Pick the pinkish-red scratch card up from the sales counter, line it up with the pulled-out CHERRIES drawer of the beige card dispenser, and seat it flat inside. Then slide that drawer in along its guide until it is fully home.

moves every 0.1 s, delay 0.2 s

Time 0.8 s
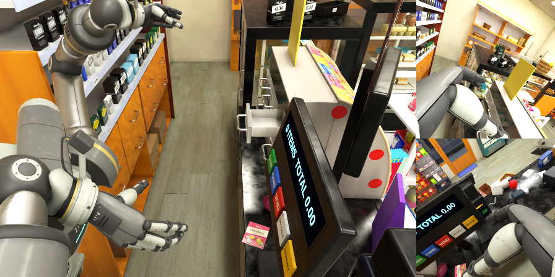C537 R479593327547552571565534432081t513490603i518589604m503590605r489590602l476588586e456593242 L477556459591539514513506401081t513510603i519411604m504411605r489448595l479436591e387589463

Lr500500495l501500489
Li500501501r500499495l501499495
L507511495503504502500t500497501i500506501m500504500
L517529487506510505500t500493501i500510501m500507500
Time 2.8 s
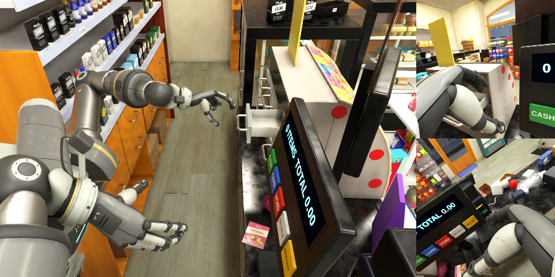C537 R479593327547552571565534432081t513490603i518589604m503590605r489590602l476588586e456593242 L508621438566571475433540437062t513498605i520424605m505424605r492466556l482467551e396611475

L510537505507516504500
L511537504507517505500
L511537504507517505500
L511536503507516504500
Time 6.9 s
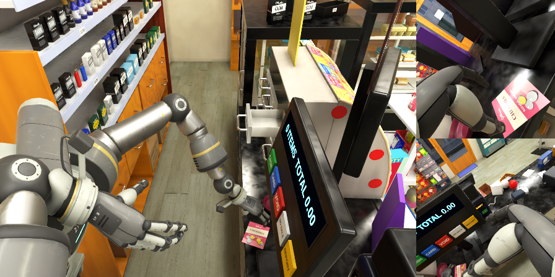C537 R478593327547552571565534432081t513490603i518589604m503590605r489590602l476588586e456593242 L537725422519598509410514541062t513498605i520424605m505424605r492466556l482467551e468624457

L492483533505496496500e475491519
L489480538505496496500e469493522
L484480539505495495500e461495525
L480482537505494495500e458500524
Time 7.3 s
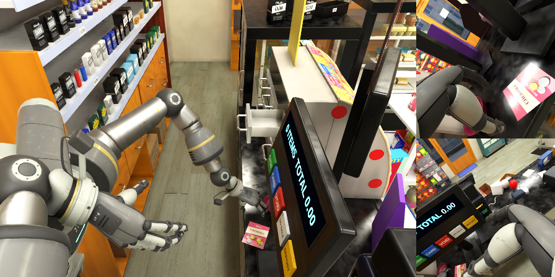C537 R479593327547552571565534432081t513490603i518589604m503590605r489590602l476588586e456593242 L535720432523596515409516538062t513498605i520424605m505424605r492466556l482467551e462621462

L476486531504494496500e455506523
L474490521502495496500e453514521
L500500500500500500500e500501500
hold
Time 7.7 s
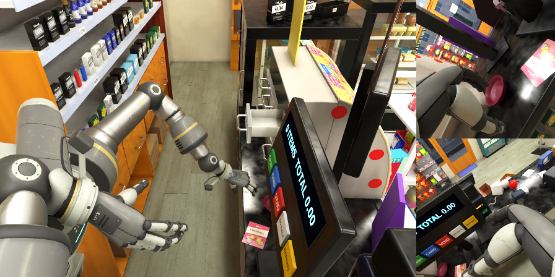C537 R478593327547552571565534432081t513490603i518589604m503590605r489590602l476588586e456593242 L527711448528593523407520531062t513498605i520424605m505424605r492466556l482467551e443621472

hold
R500500500 L500500500
hold
hold
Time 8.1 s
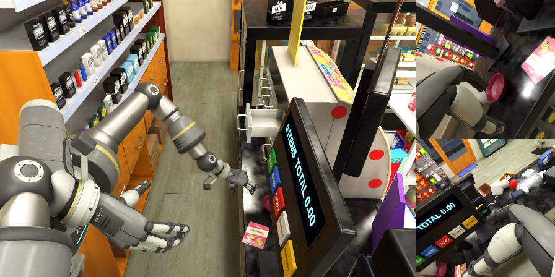C537 R479594327547552571565535432081t513490603i518589604m503590605r489590602l476588586e456593242 L527712448528593523407520531062t513498605i520424605m505424605r492466556l482467551e443621472

R503501498 L496500500500500499500
R503500497 L487498500500499497500
R502499497e495502494 L480497500500498496500
R503500496e493502494 L479497500500498496500
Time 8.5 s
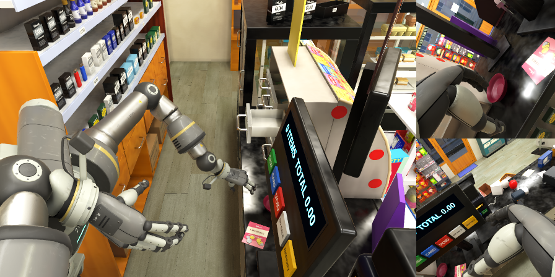C537 R479594327547552571565535432081t513490603i518589604m503590605r489590602l476588586e456593242 L526711448528593523407521531062t513498605i520424605m505424605r492466556l482467551e442621473

R504501495e494501496 L480498500500499495500e469517510
R505501496e495503495 L481499498499499495500e476510507
R505499496e495503496 L482498497499499496500e487498503
R505500494e496503495 L481498497500499496500e495495502
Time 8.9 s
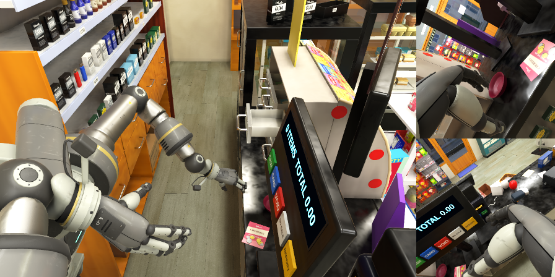C537 R480594325547552571565534432081t513490603i518589604m503590605r489590602l476588586e454594240 L518710448534591524408527529062t513498605i520424605m505424605r492466556l482467551e429627477

R505501494 L480499498500499496500
R506500494 L485501495499499498500
R508500492 L493504490498500500500
R509500490 L505509485498502502500
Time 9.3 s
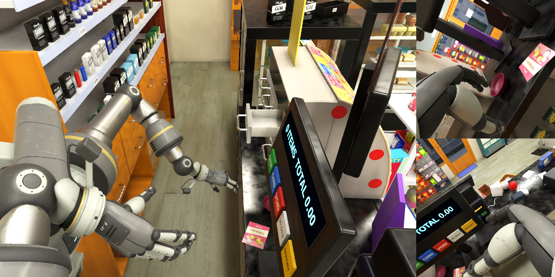C537 R482594323547552571565534432081t513490603i518589604m503590605r489590602l476588586e452595237 L510709446540589524410533527062t513498605i520424605m505424605r492466556l482467551e425624478

R509500491 L517512483498503505500e488550501
R508500492e495505494 L525513482498504507500e489563497
R509500491 L531514478497505507500e503562490
R508499490 L533514474497507507500e517553485
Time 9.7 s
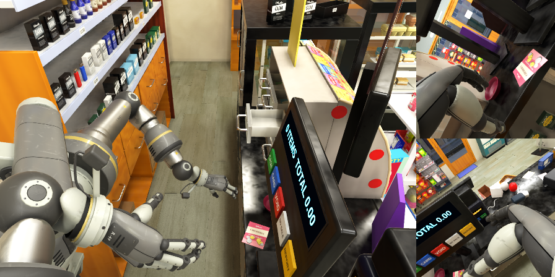C537 R486594319547552571565535432081t513490603i518589604m503590605r489590602l476588586e451599235 L511713441537591521409531528062t513498605i520424605m505424605r492466556l482467551e422636478

L533515474498507508500
L535516475498506509500
R501500501 L535516475497506509500
L529513478497506507500
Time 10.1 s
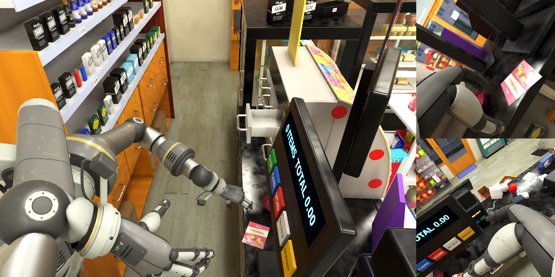C537 R489594316547552571565535432081t513490603i518589604m503590605r489590602l476588586e449601233 L525719430528595514409522535062t513498605i520424605m505424605r492466556l482467551e428659473

L516506488499503504500
L504502497
hold
hold
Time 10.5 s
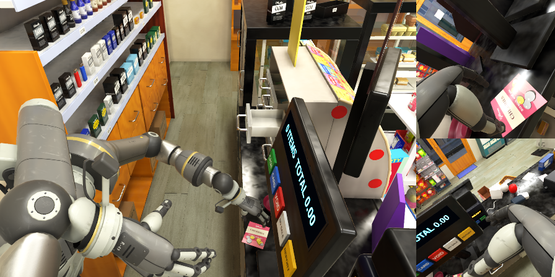C537 R489594316547552571565534432081t513490603i518589604m503590605r489590602l476588586e449601233 L536725421519598509410513541062t513498605i520424605m505424605r492466556l482467551e440668465

hold
hold
hold
L499499500
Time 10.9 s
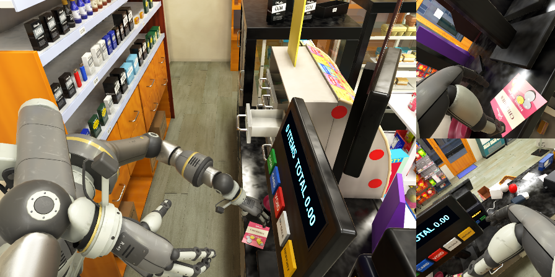C537 R489594316547552571565534432081t513490603i518589604m503590605r489590602l476588586e449601233 L536725421518598509410513541062t513498605i520424605m505424605r492466556l482467551e440668465

hold
hold
L507506497503499506500
L514512494505498512500
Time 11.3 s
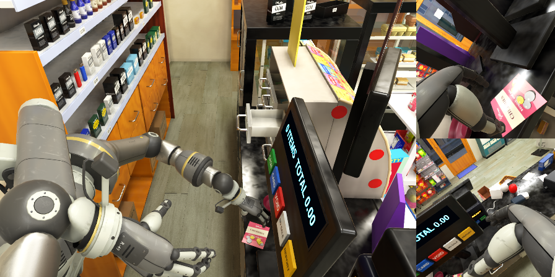C537 R489594316547552571565534432081t513490603i518589604m503590605r489590602l476588586e449601233 L536725421519598509410513541062t513498605i520424605m505424605r492466556l482467551e440668465

L517515492506498515500
L514515493506498514500
L509514495505498511500
L505515497504499509500
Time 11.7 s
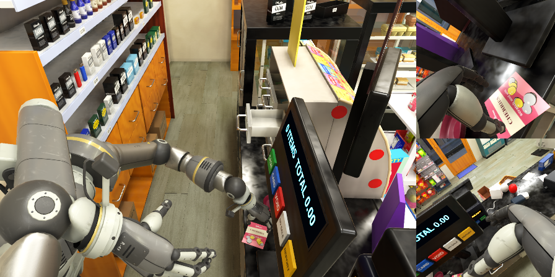C537 R489594316547552571565534432081t513490603i518589604m503590605r489590602l476588586e449601233 L541730419501599516408495539062t513498605i520424605m505424605r492466556l482467551e449671458

L502514498
L501511500501500501500
L499507501
hold
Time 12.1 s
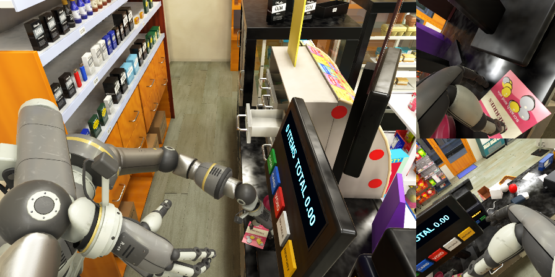C537 R489594316547552571565534432081t513490603i518589604m503590605r489590602l476588586e449601233 L543735418491597520409484537061t513498605i520425605m505424605r492466556l482467551e456674452

Li501498500
hold
L497506502501499502500i501497500
L493505504
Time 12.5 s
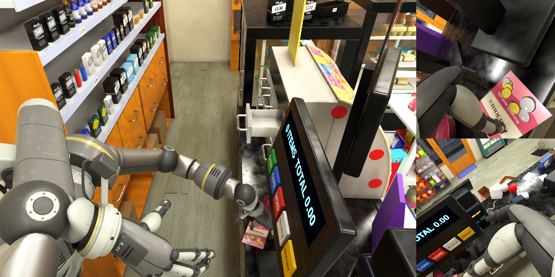C537 R489594316547552571565534432081t513490603i518589604m503590605r489590602l476588586e449601233 L543736418492598520408485537061t513498605i519426605m505424605r492466556l482467551e456675451

L487504507i501497500
L481504509
L477503511i501504501
L477503510i501506501
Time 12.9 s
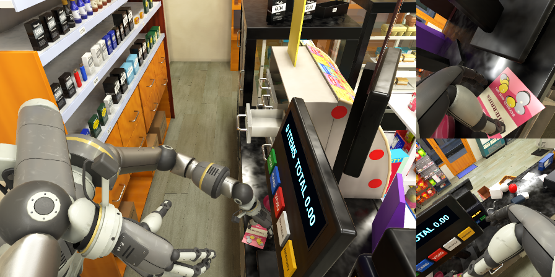C537 R489594316547552571565535432081t513490603i518589604m503590605r489590602l476588586e449601233 L540736419492598520408485537065t513498605i520417604m505424605r492466556l482467551e454674453

L482503508i500508501
L490499505i500508501
L497494502i500508501
L501494500
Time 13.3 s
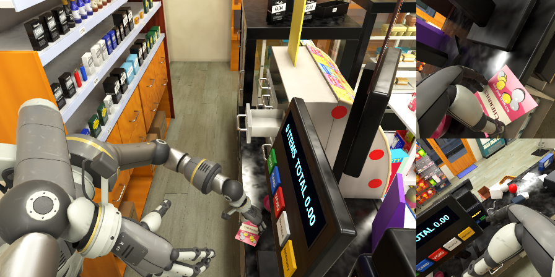C537 R489593316547552571565534432081t513490603i518589604m503590605r489590602l476588586e449601233 L532735423491598520408484536064t513498605i520420605m505424605r492466556l482467551e448672459

Li499499500
hold
hold
Li500499500
hold
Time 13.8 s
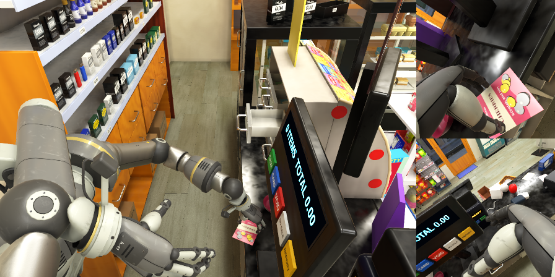C537 R489593316547552571565534432081t513490603i518589604m503590605r489590602l476588586e449601233 L532734423490597521408483536062t513498605i520425606m505424605r492466556l482467551e448671460

L500500499
hold
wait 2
L495499502496502494500t500498500i500502500m500503500
L489497503492503488500t500495500i500506500m500507500
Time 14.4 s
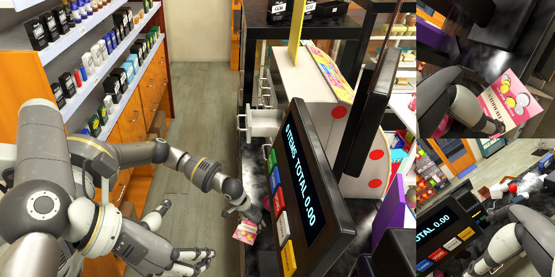C537 R489593316547552571565534432081t513490603i518589604m503590605r489590602l476588586e449601233 L532734423490597521408483536062t513498605i520424606m505424605r492466556l482467551e448671459

L486496505490503485500t500492500i500509500m500510500
L487496504489503485500t500490500i500510500m500511500
L488496504489504486500t500490500i500510500m500511500
L488496504490504486500t500490500i500505500m500505500
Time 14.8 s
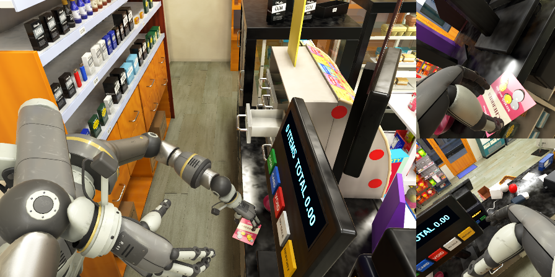C537 R489593316547552571565534432081t513490603i518589604m503590605r489590602l476588586e449601233 L528732424508599510409504541048t513492605i520431606m505432605r492466556l482467551e439668465

L488497504490503485500t500497500i500505500m500504500
L488497503490503485500t500497500
L488498503490504486500t500497499i500503499r500500499l500500499
L488498503490504486500t500491498i500505499m500504499r500500498l500500498
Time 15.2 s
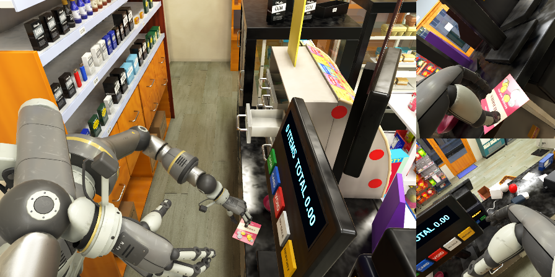C537 R489593316547552571565534432081t513490603i518589604m503590605r489590602l476588586e449601233 L524731425530595494415530543031t513483605i520440606m505440605r492466556l482467551e429664470

L489500504490503485500t500498500i501500500m500499500r500500499l501500500
L490503504490503485500i500499500m500499500
L492505503490504486500r500500501l500500501
L494507503490504486500i500499500
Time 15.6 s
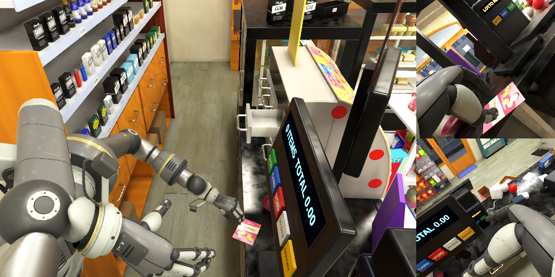C537 R489593316547552571565534432081t513490603i518589604m503590605r489590602l476588586e449601233 L519730426549584478426553541023t513478604i520443605m505442605r492466555l482467550e418668470

L495511503490503485500t500501500
L496514502489503485500
L498514502490503485500
L498515502490504486500
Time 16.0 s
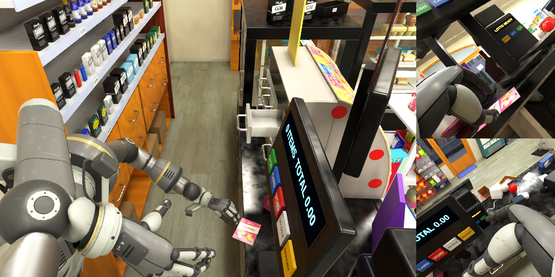C537 R489593316547552571565534432081t513490603i518589604m503590605r489590602l476588586e449601233 L517733427564568464442574535026t513480605i520441605m505441605r492466555l482467550e414675466

L498516501490504486500
L498515501490503487500
L498509500494502492500
hold
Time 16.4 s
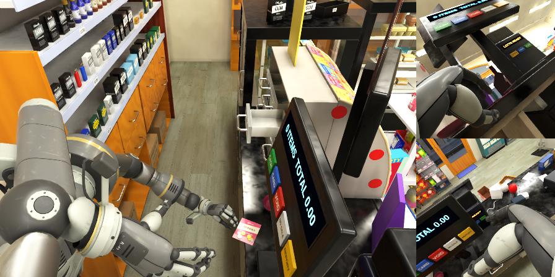C537 R489593316547552571565534432081t513490603i518589604m503590605r489590602l476588586e449601233 L516739427574546451461589525027t513480605i520441605m505441605r492466555l482467550e418687457

L500500500500500499500
hold
hold
L506500497t500498500i500501500m500502500
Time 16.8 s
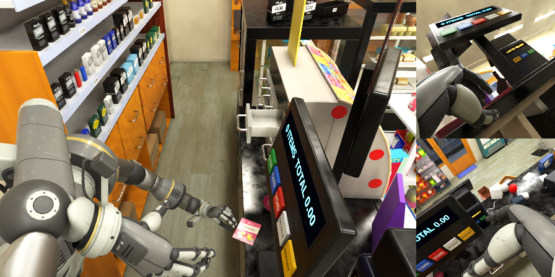C537 R489593316547552571565534432081t513490603i518589604m503590605r489590602l476588586e449601233 L516740427576540449467591523027t513480605i520441605m505441605r492466555l482467550e421691453

L510499494t500494500i500504500m500505500
L512500493
L511500494t500495500i500504500m500505500
L509500495t500495500i500504500m500505500
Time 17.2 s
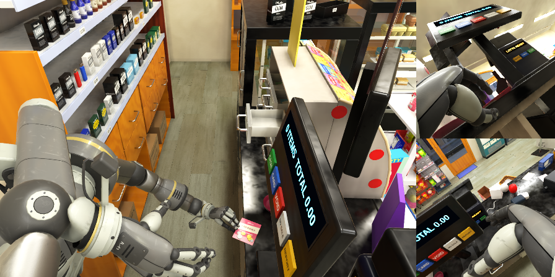C537 R489593316547552571565534432081t513490603i518589604m503590605r489590602l476588586e449601233 L519740425576540449466591523021t513477605i520444605m505445605r492466555l482467550e423692452

L506500496t500495500i500504500m500505500
L504499498t500495500i500505500m500505500
L501498499t500495500i500505500m500505500
L500498500t500495500i500505500m500505500
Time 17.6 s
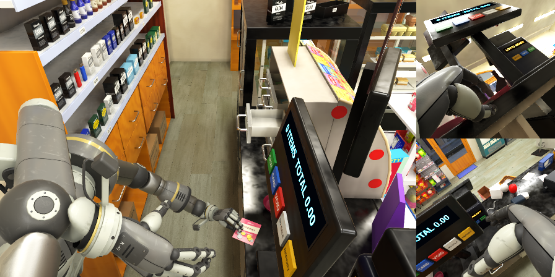C537 R489594316547552571565534432081t513490603i518589604m503590605r489590602l476588586e449601233 L522740423576540449467591523009t513471605i520448605m505451605r492466555l482467550e425693450

L500497501t500495500i500505500m500505500
L500497501t500496500i500505500m500500499
L500496500t500497499i499501500m500502499
L499493500500500501500t500493497i499502499m500504498r500500499l500500499
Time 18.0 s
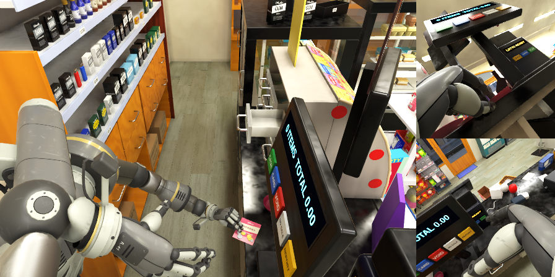C537 R489593316547552571565534432081t513490603i518589604m503590605r489590602l476588586e449601233 L523739423576541449466591523000t513467605i520454606m505455606r492466555l482467550e425692450

L499489501501500502500t501489495i498504497m500507497r500500497l501500498
L497481502503500504500t501488495i499505497
L495473504505500507500i499505498m499506497r500500497l501500498
L491469506506500509500l501500498
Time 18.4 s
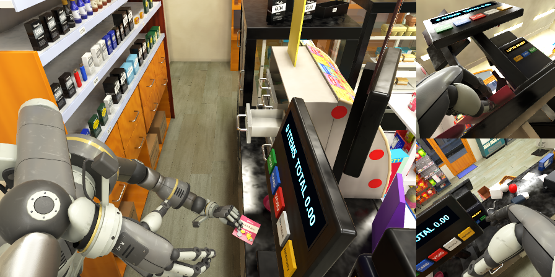C537 R489594316547552571565534432081t513490603i518589604m503590605r489590602l476588586e449601233 L522735424575543450464590524000t513465604i519455605m506456605r492466554l482467549e423690453

L489471507507500510500r500500498
L492482504r500500498l500500498
L498494501501500502500
Lr500500498l500500498
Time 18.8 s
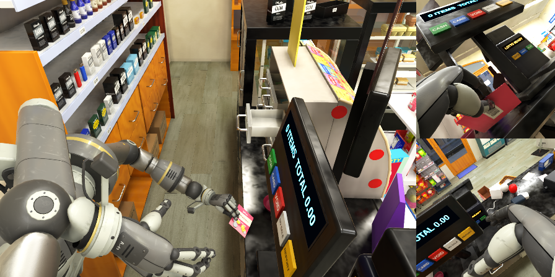C537 R489593316547552571565534432081t513490603i518589604m503590605r489590602l476588586e449601233 L518723426569557454453582532000t513464604i520455605m505456605r492467551l483467547e416677465

R500500500
L499498501500499500500
L498486506501493499500r500499499l500499499
L496473512502486499500
